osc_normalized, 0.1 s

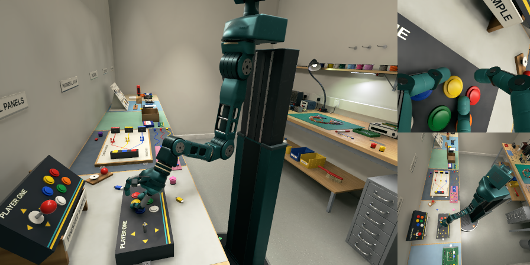R 514 24 76, 53 -44 -73, -27 -90 34, 42, tips 0 -30 152, 22 13 151, -28 16 152. Base. Camera 639 679 553, -48 -81 -33, -87 50 4

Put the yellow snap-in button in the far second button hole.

[0.000, -0.001, 0.011, 0.000, 0.000, 0.000, 0.41, 0.000, 0.022, 0.001, -0.016, -0.013, 0.005, 0.016, -0.005, 0.001, 0.000, 0.000, 0.000]
